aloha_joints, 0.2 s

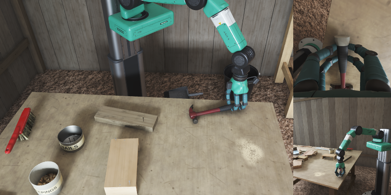R joints -12 74 68 -3 38 38, 654 114 22, 2 -3 -100, 91 -40 3, 22, tips 18 -17 146, 18 20 146, -18 19 146, -18 -17 146. Torso joints 862. Camera 1239 -734 896, -65 42 -64, 59 81 -7
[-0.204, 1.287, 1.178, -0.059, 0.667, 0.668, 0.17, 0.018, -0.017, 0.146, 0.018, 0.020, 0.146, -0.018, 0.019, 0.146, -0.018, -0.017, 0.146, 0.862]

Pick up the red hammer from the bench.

[-0.195, 1.185, 1.378, -0.069, 0.434, 0.710, 0.06, 0.018, 0.006, 0.135, 0.018, -0.013, 0.129, -0.018, -0.015, 0.129, -0.018, 0.015, 0.129, 0.862]
